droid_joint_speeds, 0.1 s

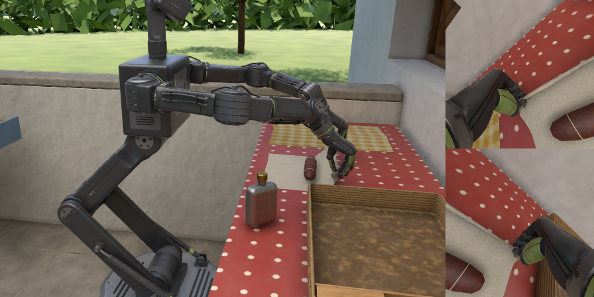R joints 92 27 -102 75 -119 58 -119, 652 -136 60, 1 -1 -100, 100 -2 1, 0, tips 15 31 123, 20 45 124, 4 44 124, -13 47 122, -28 49 110. L joints 85 25 -91 73 56 -61 56, 657 112 60, 2 -1 -100, -100 2 -2, 0, tips 16 -33 123, 21 -46 124, 5 -45 124, -12 -47 122, -27 -49 109. Torso joints 342. Base. Camera 486 -1390 565, -16 93 -33, 99 17 1

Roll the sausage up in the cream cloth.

[0.06, 0.13, -0.02, 0.31, -0.16, 0.07, 0.27, 1.00, 0.000, 0.000, 0.000, 0.000, 0.000, 0.000, 0.000, 0.000, 0.000, 0.000, 0.000, 0.000, 0.000, 0.000, 0.000, 0.04, 0.11, 0.00, 0.25, -0.07, -0.08, 0.13, 1.00, 0.000, 0.000, 0.000, 0.000, 0.000, 0.000, 0.000, 0.000, 0.000, 0.000, 0.000, 0.000, 0.000, 0.000, 0.000, 0.000, 0.000, 0.000, 0.00]
